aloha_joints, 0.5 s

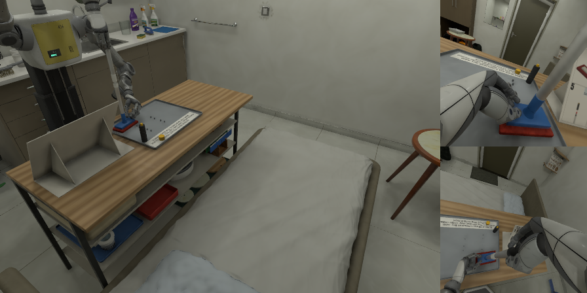R joints 140 41 -112 110 116 -68 113, 563 -12 1293, -22 15 -96, 81 -52 -27, 17, tips 16 35 134, 25 67 135, 6 68 135, -11 62 131. L joints 10 30 -51 107 -15 -35 114, 557 35 873, 25 -78 -57, -95 -30 -1, 10, tips 16 -38 135, 25 -64 136, 7 -63 135, -11 -44 71. Torso joints 810. Base. Camera 1726 -875 1630, -41 70 -58, 86 51 0
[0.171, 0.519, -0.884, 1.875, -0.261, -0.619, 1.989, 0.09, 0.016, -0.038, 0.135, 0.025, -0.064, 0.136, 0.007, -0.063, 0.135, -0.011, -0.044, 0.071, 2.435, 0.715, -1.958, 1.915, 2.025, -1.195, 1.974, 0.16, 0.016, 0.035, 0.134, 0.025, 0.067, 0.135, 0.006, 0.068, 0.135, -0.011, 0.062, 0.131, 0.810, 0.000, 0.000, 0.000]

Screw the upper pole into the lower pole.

[0.171, 0.512, -0.890, 1.854, -0.252, -0.620, 1.989, 0.15, 0.017, -0.038, 0.135, 0.025, -0.064, 0.136, 0.005, -0.075, 0.140, -0.011, -0.044, 0.071, 2.468, 0.627, -1.995, 1.822, 2.172, -1.315, 2.293, 0.19, 0.016, 0.034, 0.134, 0.024, 0.069, 0.135, 0.006, 0.070, 0.135, -0.011, 0.064, 0.131, 0.809, 0.000, 0.000, 0.000]
